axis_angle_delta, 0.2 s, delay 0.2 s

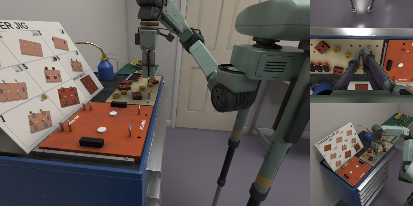R 534 -5 102, 0 0 -100, -1 100 0, 6. Base. Camera 448 582 260, 9 -90 -43, -99 -11 3

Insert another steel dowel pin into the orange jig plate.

position: -0.3 7.3 0.4; rotation: -0.04 0.00 1.00 2.4; gripper: 0.0
base: 0.0 0.0 0.0
